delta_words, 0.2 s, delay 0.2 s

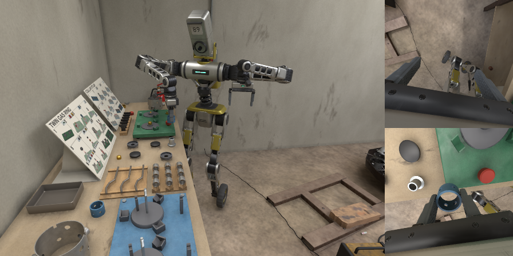R -118 446 1173, 1 100 0, -22 0 97, 45. L 277 366 1203, 0 100 0, -99 0 11, 110. Base. Camera 571, 0 40 92, 100 -1 0

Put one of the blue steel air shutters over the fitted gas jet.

R right 0 tipaway 0 close 10 L right 0 tipaway 0 B514498380
